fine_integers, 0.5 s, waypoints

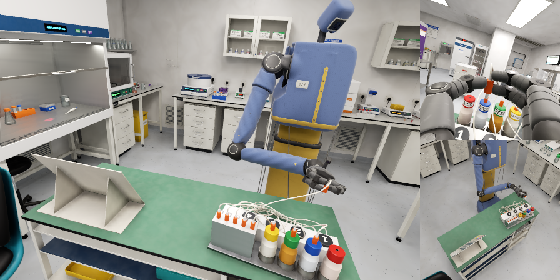R 762 99 278, 98 8 19, 3 -98 21, 6, tips 0 -16 158, 15 12 159, -15 13 160. Base. Camera 1560 -61 718, -86 -32 -38, -37 92 6
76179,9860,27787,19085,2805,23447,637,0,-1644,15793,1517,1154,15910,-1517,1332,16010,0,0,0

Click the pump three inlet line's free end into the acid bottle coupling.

78206,12421,27304,19793,1532,22859,0,0,-196,14958,1517,-23,15268,-1517,-21,15276,5,2,4
